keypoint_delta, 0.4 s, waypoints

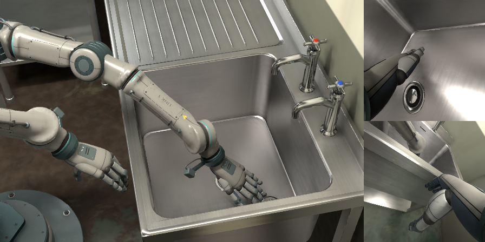R -227 1047 784, 0 100 0, 100 0 -8, 93, tips 15 -10 122, 21 103 119, 4 105 123, -13 105 119, -28 101 98. L 82 1247 863, -10 99 4, -92 -11 37, 26, tips 55 -104 74, 27 -140 92, 5 -149 97, -17 -141 93, -40 -121 80. Camera 1252, -2 73 68, 100 3 0

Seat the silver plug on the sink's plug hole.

L500504500504500498496500502t500499500i500500500m500499500r500500500l500500500
